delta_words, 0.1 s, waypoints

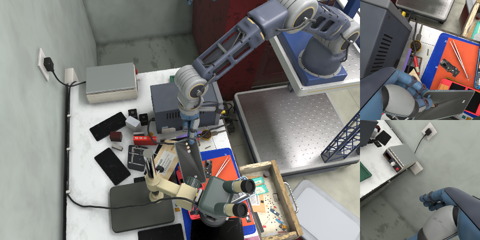R 85 745 1038, 0 100 0, -98 0 -18, 81, tips 13 -10 103, 18 89 104, 3 90 105, -11 90 102. L 37 829 455, -7 70 -71, -8 -72 -69, 0, tips 13 -35 104, 20 -45 104, 4 -44 104, -9 -36 47. Camera 1759, 0 84 54, 100 0 0

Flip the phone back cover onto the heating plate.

R right 0 L left 1 up 4 away 5 ccw 1t502488495i499505499m500504498r500501501
